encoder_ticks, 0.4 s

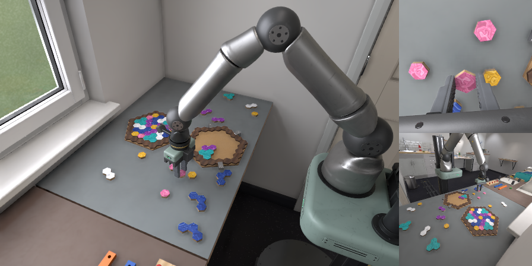R joints -8 43 6 102 -7 35 30, 549 117 56, 0 0 -100, -20 -98 0, 28. Torso joints 530. Base. Camera 241 709 748, 30 -73 -62, -92 -40 3
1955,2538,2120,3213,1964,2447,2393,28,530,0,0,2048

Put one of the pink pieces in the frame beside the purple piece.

2103,2533,2142,3226,1938,2442,2208,20,530,0,0,2048
